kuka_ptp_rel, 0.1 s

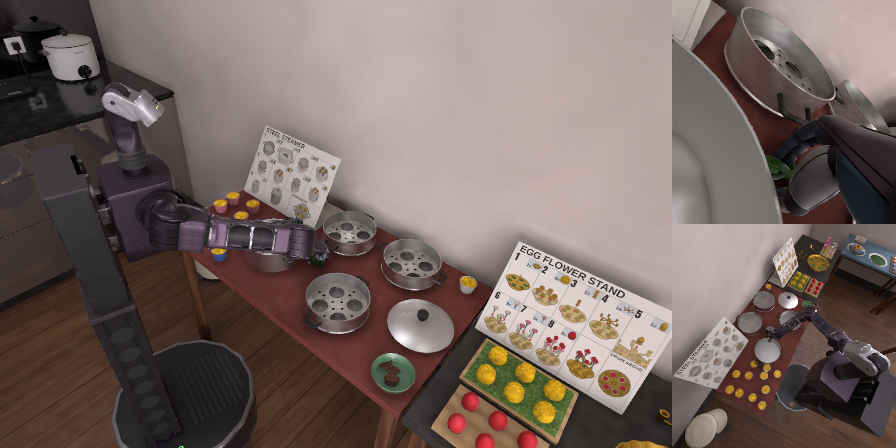R joints 76 26 -115 92 32 -64 105, 534 -79 17, 0 -1 -100, 98 -20 0, 31, tips 13 17 104, 20 61 105, 5 61 105, -8 34 55, -18 33 50. Torso joints 645. Base. Camera -71 -1013 1044, 47 64 -61, 83 -56 4

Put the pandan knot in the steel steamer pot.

GRIP(24.1)
SET_thumb({thumb_x 0.1, thumb_y 1.4, thumb_z 0.0})
SET_index({index_x 0.0, index_y -2.6, index_z 0.0})
SET_middle({middle_x 0.0, middle_y -2.6, middle_z 0.0})
